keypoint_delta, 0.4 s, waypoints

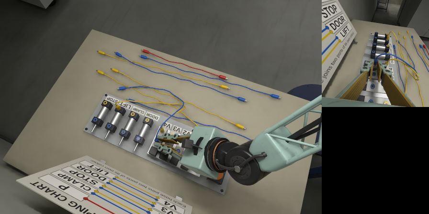R -53 750 167, -65 70 29, 41 0 91, 12. Camera 839, -7 92 37, 100 8 0

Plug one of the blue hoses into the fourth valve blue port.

R499518500507501512497502489
